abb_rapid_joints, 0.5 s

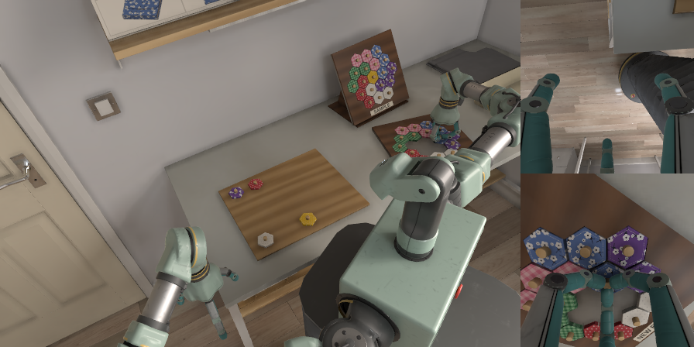R joints 76 108 -89 75 -111 94 -19, 173 -751 820, 0 0 -100, -74 67 0, 8, tips 0 -12 132, 10 6 132, -10 6 133. L joints 96 56 -75 127 -122 131 -64, 375 252 959, 0 0 -100, 0 -100 0, 142, tips 0 82 147, 71 -41 147, -71 -41 147. Torso joints 264. Base. Camera -57 435 1781, 51 -50 -70, -78 -61 -14
T_ROB_R: MoveAbsJ [75.9,107.7,-89.4,74.9,-110.8,94.2,-19.3], vmax, fine, tool0;
T_ROB_R: g_MoveTo 7.5;
T_ROB_R: Set_thumb [0.0,-11.7,132.1];
T_ROB_R: Set_index [10.4,6.0,132.0];
T_ROB_R: Set_middle [-10.1,5.6,132.6];
T_ROB_L: MoveAbsJ [96.3,55.6,-74.9,126.6,-122.2,130.7,-64.1], vmax, fine, tool0;
T_ROB_L: g_MoveTo 142.1;
T_ROB_L: Set_thumb [0.0,82.0,146.6];
T_ROB_L: Set_index [71.1,-41.0,146.5];
T_ROB_L: Set_middle [-71.1,-41.0,146.5];
Set_torso [263.5];
Set_base [0.0,0.0,0.0];

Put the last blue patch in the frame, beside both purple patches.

T_ROB_R: MoveAbsJ [76.0,107.6,-90.3,74.2,-110.2,93.3,-19.6], vmax, fine, tool0;
T_ROB_R: g_MoveTo 0.0;
T_ROB_R: Set_thumb [0.0,-6.3,128.6];
T_ROB_R: Set_index [4.5,2.9,127.9];
T_ROB_R: Set_middle [-2.4,0.5,126.8];
Set_base [-0.1,-0.1,0.0];
